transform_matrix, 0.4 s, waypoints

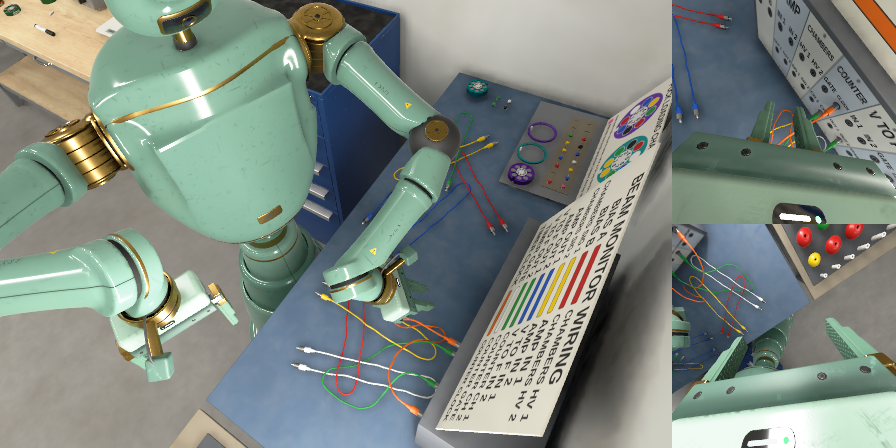R 419 -224 405, 0 0 -100, 0 -100 0, 110. L 487 159 167, 25 63 -74, 93 -37 1, 28. Base. Camera 749 -115 993, -52 23 -82, 55 83 -11
right matrix: 1.000 0.000 -0.001 0.419 0.000 -1.000 0.000 -0.224 -0.001 0.000 -1.000 0.405; gripper: 0.110
left matrix: 0.269 0.929 0.253 0.487 0.686 -0.369 0.627 0.159 0.676 0.005 -0.737 0.167; gripper: 0.028
base: 0.000 0.000 0.000

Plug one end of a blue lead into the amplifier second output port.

right matrix: 1.000 0.000 -0.001 0.419 0.000 -1.000 0.000 -0.223 -0.001 0.000 -1.000 0.405
left matrix: -0.064 0.997 -0.047 0.453 0.733 0.079 0.675 0.170 0.677 0.009 -0.736 0.165
